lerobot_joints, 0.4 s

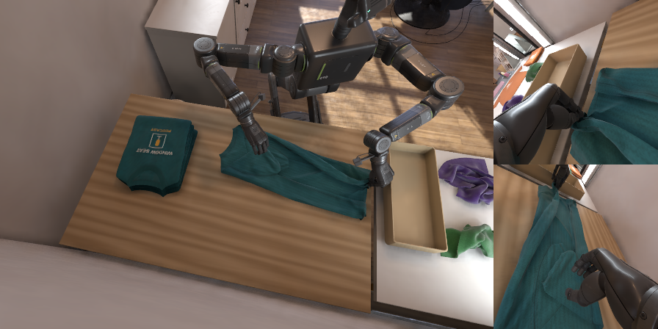R joints 98 115 -88 134 97 -55 -10, 305 -387 98, 0 1 -100, 89 46 0, 35, tips 15 22 125, 21 72 126, 4 72 125, -13 72 122, -27 74 109. L joints 103 16 -105 91 59 -82 101, 572 37 53, 0 0 -100, -94 -35 0, 0, tips 12 -48 123, 22 -47 125, 1 -51 127, -13 -47 122, -28 -49 110. Torso joints 210. Base. Camera 805 -544 1070, -39 8 -92, 22 97 -1
{"right_j1.pos": 97.7, "right_j2.pos": 114.9, "right_j3.pos": -88.2, "right_j4.pos": 134.2, "right_j5.pos": 97.4, "right_j6.pos": -55.0, "right_j7.pos": -9.6, "right_grip.pos": 36, "right_thumb_x.pos": 14.9, "right_thumb_y.pos": 21.9, "right_thumb_z.pos": 124.7, "right_index_x.pos": 20.9, "right_index_y.pos": 71.8, "right_index_z.pos": 125.5, "right_middle_x.pos": 3.8, "right_middle_y.pos": 72.1, "right_middle_z.pos": 125.0, "right_ring_x.pos": -12.5, "right_ring_y.pos": 72.5, "right_ring_z.pos": 121.6, "right_little_x.pos": -27.4, "right_little_y.pos": 74.2, "right_little_z.pos": 109.2, "left_j1.pos": 103.4, "left_j2.pos": 15.8, "left_j3.pos": -104.6, "left_j4.pos": 90.7, "left_j5.pos": 58.6, "left_j6.pos": -81.9, "left_j7.pos": 100.8, "left_grip.pos": 0, "left_thumb_x.pos": 12.5, "left_thumb_y.pos": -48.3, "left_thumb_z.pos": 122.9, "left_index_x.pos": 21.7, "left_index_y.pos": -47.2, "left_index_z.pos": 124.7, "left_middle_x.pos": 1.1, "left_middle_y.pos": -51.1, "left_middle_z.pos": 126.6, "left_ring_x.pos": -12.5, "left_ring_y.pos": -47.1, "left_ring_z.pos": 121.5, "left_little_x.pos": -27.8, "left_little_y.pos": -48.7, "left_little_z.pos": 109.5, "t1.pos": 209.8, "forward.pos": 0.0, "left.pos": 0.0, "turn_left.pos": 0.0}

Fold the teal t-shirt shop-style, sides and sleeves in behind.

{"right_j1.pos": 96.6, "right_j2.pos": 119.6, "right_j3.pos": -91.0, "right_j4.pos": 137.1, "right_j5.pos": 95.7, "right_j6.pos": -51.3, "right_j7.pos": -10.3, "right_grip.pos": 36, "right_thumb_x.pos": 14.7, "right_thumb_y.pos": 22.7, "right_thumb_z.pos": 124.2, "right_index_x.pos": 20.9, "right_index_y.pos": 71.8, "right_index_z.pos": 125.5, "right_middle_x.pos": 3.8, "right_middle_y.pos": 71.1, "right_middle_z.pos": 125.0, "right_ring_x.pos": -12.5, "right_ring_y.pos": 71.5, "right_ring_z.pos": 121.6, "right_little_x.pos": -27.4, "right_little_y.pos": 74.5, "right_little_z.pos": 109.4, "left_j1.pos": 103.4, "left_j2.pos": 15.9, "left_j3.pos": -104.6, "left_j4.pos": 90.9, "left_j5.pos": 58.5, "left_j6.pos": -82.0, "left_j7.pos": 100.9, "left_grip.pos": 0, "left_thumb_x.pos": 19.6, "left_thumb_y.pos": -79.3, "left_thumb_z.pos": 105.2, "left_index_x.pos": 18.2, "left_index_y.pos": -27.9, "left_index_z.pos": 114.9, "left_middle_x.pos": 4.4, "left_middle_y.pos": -39.2, "left_middle_z.pos": 119.8, "left_ring_x.pos": -12.6, "left_ring_y.pos": -47.2, "left_ring_z.pos": 121.5, "left_little_x.pos": -27.8, "left_little_y.pos": -48.6, "left_little_z.pos": 109.5, "t1.pos": 209.8, "forward.pos": -0.2, "left.pos": 0.0, "turn_left.pos": 0.0}
